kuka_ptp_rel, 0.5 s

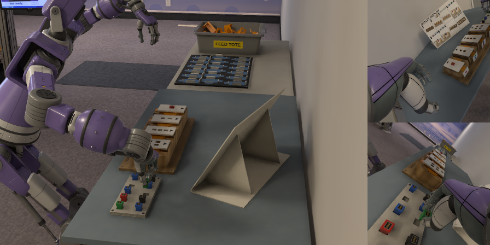R joints 82 83 -70 73 135 -76 -99, 411 -458 68, 2 10 -100, 25 96 10, 13, tips 15 32 124, 24 59 126, 6 61 125, -10 41 58. L joints 87 87 -29 108 109 -83 -16, 425 358 317, 0 0 -100, -77 64 0, 48, tips 15 -15 125, 24 -78 125, 6 -79 125, -10 -40 67. Torso joints 403. Base. Camera 441 -1828 843, 6 92 -39, 100 -7 0

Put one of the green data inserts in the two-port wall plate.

R: PTP_REL {A1 1.40, A2 0.87, A3 1.21, A4 1.38, A5 -0.87, A6 -1.41, A7 2.34}
R: GRIP(0.0)
R: SET_ring({ring_x 0.0, ring_y 1.3, ring_z -2.4})
L: PTP_REL {A1 -0.06, A2 0.15, A3 -0.02, A4 0.01, A5 0.12, A6 0.10, A7 -0.09}
